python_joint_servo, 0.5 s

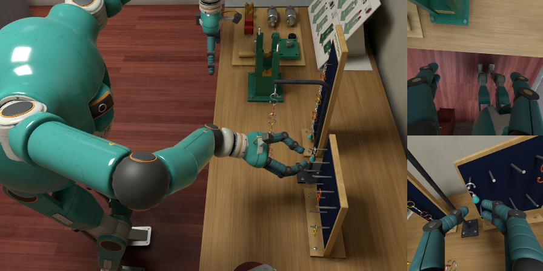R joints 116 59 -111 113 8 -64 -136, 661 -137 166, 93 8 -36, -1 -97 -26, 23, tips 0 -21 145, 12 19 147, -12 19 147. L joints 103 74 -57 117 -76 100 -21, 434 200 229, 0 0 -100, 0 -100 0, 126, tips 0 75 145, 12 -74 147, -12 -74 147. Torso joints 412. Base. Camera 514 -759 940, -9 66 -74, 100 7 -6
right.servo_j([2.024, 1.037, -1.932, 1.981, 0.140, -1.109, -2.379])
right.gripper.move(0.023)
right.move_thumb(0.000, -0.021, 0.145)
right.move_index(0.012, 0.019, 0.147)
right.move_middle(-0.012, 0.019, 0.147)
left.servo_j([1.800, 1.292, -1.003, 2.043, -1.331, 1.742, -0.368])
left.gripper.move(0.126)
left.move_thumb(0.000, 0.075, 0.145)
left.move_index(0.012, -0.074, 0.147)
left.move_middle(-0.012, -0.074, 0.147)
torso.move(0.412)
base.move(0.000, 0.000, 0.000)

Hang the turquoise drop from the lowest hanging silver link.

right.servo_j([2.023, 1.025, -1.928, 1.953, 0.149, -1.098, -2.382])
right.move_index(0.012, 0.020, 0.147)
